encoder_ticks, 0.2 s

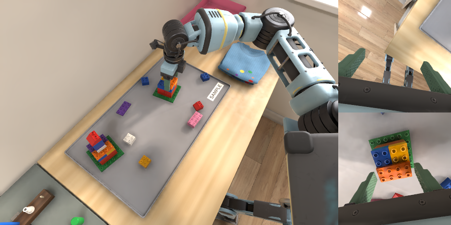R joints 132 72 -101 98 -87 88 -144, 498 -449 864, 0 0 -100, -17 -98 0, 74. L joints 144 37 -84 115 -66 99 -99, 415 133 1025, 0 0 -100, 0 -100 0, 110. Torso joints 330. Base. Camera 415 27 1431, 9 -50 -86, -97 -24 4
3553,2862,901,3167,1054,3052,414,74,3683,2464,1094,3351,1296,3180,922,110,330,0,0,2048

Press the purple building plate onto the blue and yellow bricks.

3565,2847,914,3156,1064,3075,418,74,3683,2464,1093,3352,1296,3180,921,110,330,0,0,2048
